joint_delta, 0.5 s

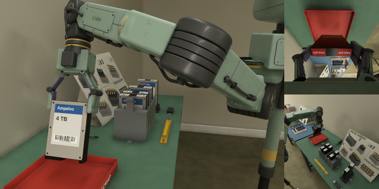R joints -65 112 76 100 83 112 56, 691 170 192, 0 36 -93, -100 3 1, 101. Torso joints 607. Base. Camera 406 682 385, 19 -95 -27, -98 -20 1

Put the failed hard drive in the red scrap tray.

R484492538496558477537490
